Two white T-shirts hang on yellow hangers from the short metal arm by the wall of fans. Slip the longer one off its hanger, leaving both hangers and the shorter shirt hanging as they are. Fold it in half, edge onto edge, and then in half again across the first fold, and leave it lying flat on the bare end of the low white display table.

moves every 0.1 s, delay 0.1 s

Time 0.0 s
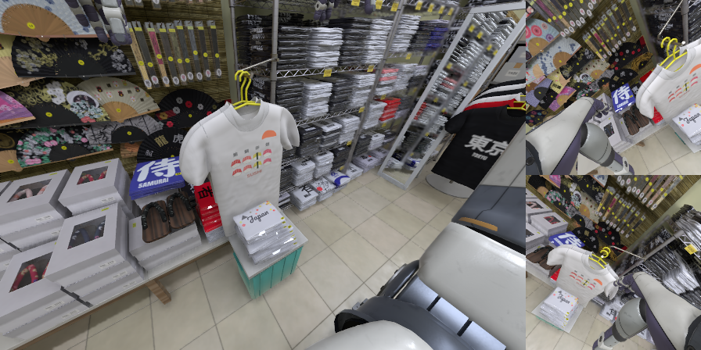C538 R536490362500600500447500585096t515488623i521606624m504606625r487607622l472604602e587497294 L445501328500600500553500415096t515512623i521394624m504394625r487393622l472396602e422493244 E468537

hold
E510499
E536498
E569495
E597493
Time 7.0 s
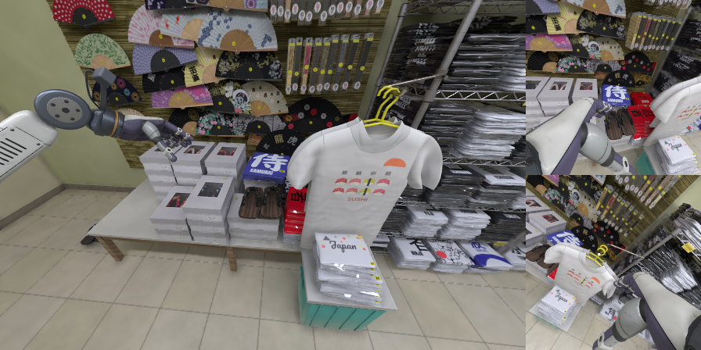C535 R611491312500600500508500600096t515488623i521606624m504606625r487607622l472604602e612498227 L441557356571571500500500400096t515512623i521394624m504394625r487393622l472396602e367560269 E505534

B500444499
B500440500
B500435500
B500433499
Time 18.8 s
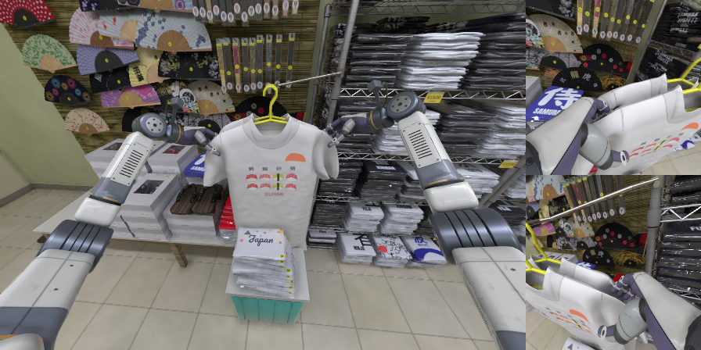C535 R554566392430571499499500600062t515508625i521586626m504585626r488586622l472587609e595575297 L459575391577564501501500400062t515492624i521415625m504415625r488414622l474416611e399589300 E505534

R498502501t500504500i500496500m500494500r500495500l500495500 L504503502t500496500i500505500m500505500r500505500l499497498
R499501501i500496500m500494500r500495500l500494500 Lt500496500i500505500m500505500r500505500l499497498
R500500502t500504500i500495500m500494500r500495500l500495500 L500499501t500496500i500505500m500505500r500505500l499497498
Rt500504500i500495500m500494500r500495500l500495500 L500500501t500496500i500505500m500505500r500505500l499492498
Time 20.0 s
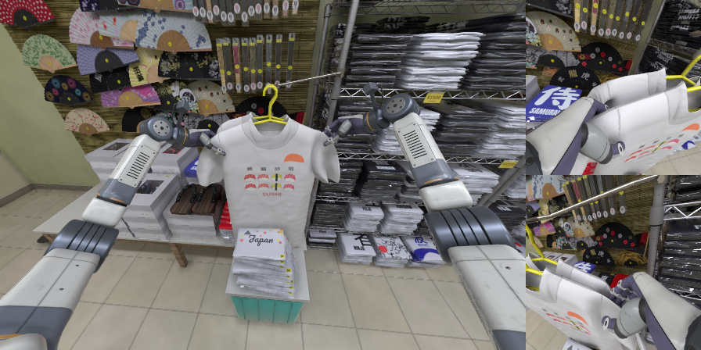C535 R553567393430571499499500600024t515524625i521565626m504563626r488566622l472566609e594575298 L461577393577564500501500400027t515476625i521434625m504434625r488434622l473410609e401590301 E505534

R500500502t500506499i500493499m500494499r500495500l500495500 L500500501t500496500i500506500m500505500r500505500
Rt500506499i500493499m500494499r500494500l500495500 L500500502t500495500i500506500m500505500r500505500
R500500502t500505500i500494500m500494500r500494500l501495500 Lt500495500i500506500m500505500r500505500
Rt500504500i500496500m500495500r500494500l501495500 L500500501t500495500i500506500m500505500r500505500
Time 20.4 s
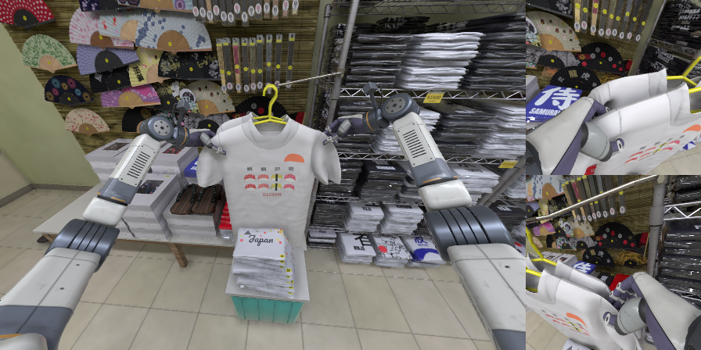C535 R553567394430571499499500600009t515532624i521557625m504555625r488560622l472560609e593574299 L461577394577564500501500400016t515472625i521441626m504441625r488440622l473410609e402589301 E505534

R500500502t500504500i500495500m500495500r500494500l500495500 L500500501t500495500i500506500m500505500r500505500
Rt500505500i500495499m500495499r500494500l500495500 L500500502t500495500i500507499m500505500r500506500
Rt500505500i500494499r500494500l500495500 Lt500495500i500507499m500505500r500506500
R500500501t500507500r500495499l500495500 Lt500495500m500505500r500506500
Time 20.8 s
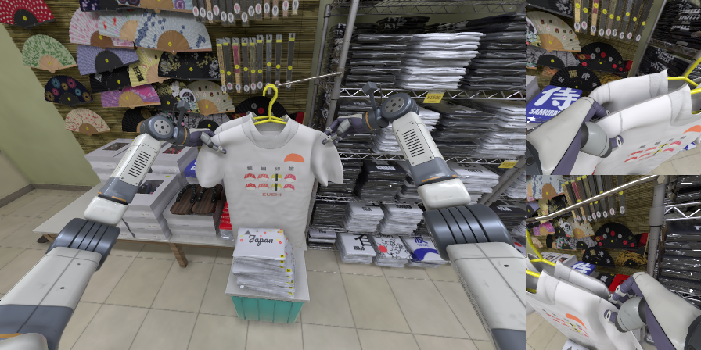C535 R553567395430571499499500600001t515535625i521552626m504550626r488552622l472554609e593574299 L461577394577564500501500400004t515466625i521448626m504447625r488446622l472410609e402589302 E505534

R500500502t501512497i499493498m500495498 L500500501t500493500m500505500r500505500
Rt503530487i498483493m501489495 L500501502t500489497i499506498m500503499
Rt506545474i497474487m502485492r500499500 Lt503470488i498516493m501509496l500501500
R500500501t508548470i497472485m502484491 Lt506455475i497525487m501513492l500502501
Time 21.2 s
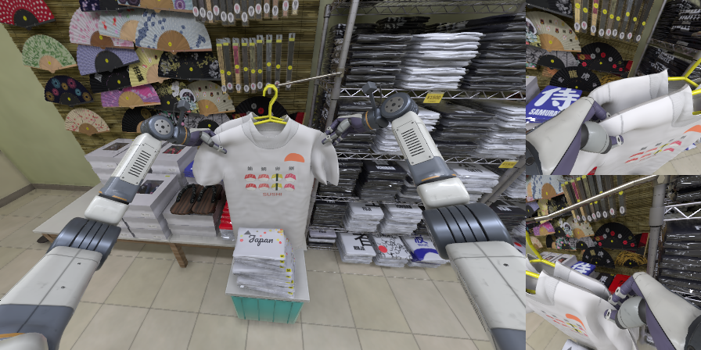C535 R553567395430571499499500600000t514536625i520550626m504549626r488547621l472549609e592573299 L461577395577564500501500400000t515465626i521450625m504450626r488453622l472410609e402589302 E505534

Lt507451470i496527485m501515491l500502501
Ll500503501
Rt507548470 Li496526485l500501500
R500500500
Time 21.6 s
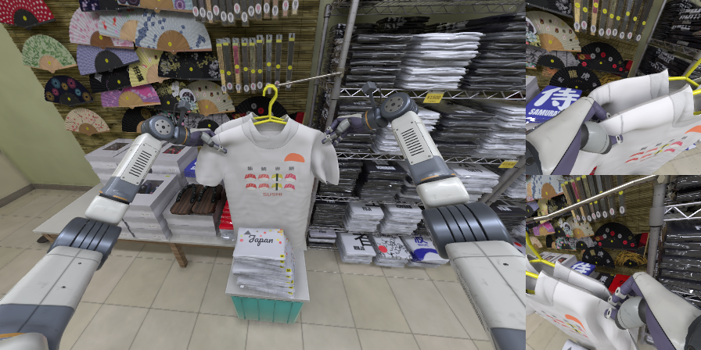C535 R553567395430571499499500600000t515537625i521550626m503549626r488547621l472549609e592573299 L461577395577564500501500400000t516464625i522451625m504450626r488453622l472413610e402589302 E505534

hold
Lm501516491
hold
hold
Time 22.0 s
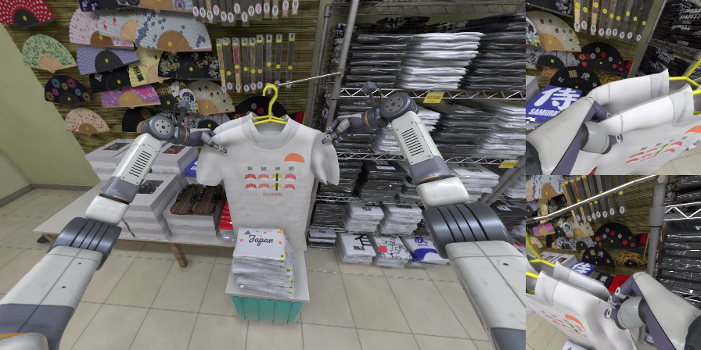C535 R553567395430571499499500600000t515537625i521550626m503549626r488547621l472549609e592573299 L461577395577564500501500400000t516463625i522451625m504450626r488453622l473415611e402589302 E505534

hold
hold
hold
hold
